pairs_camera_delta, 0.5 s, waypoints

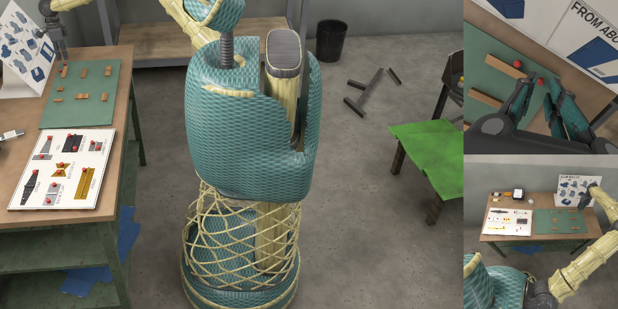R -790 -464 2227, 1 74 67, -33 -63 70, 24. Base. Camera 1208, 0 -74 -67

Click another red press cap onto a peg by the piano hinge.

position x=-1 y=+2 z=+1 rotation rx=+0.2 ry=+0.0 rz=+0.1 | base forward=+0 left=+0 turn_left=+0.0
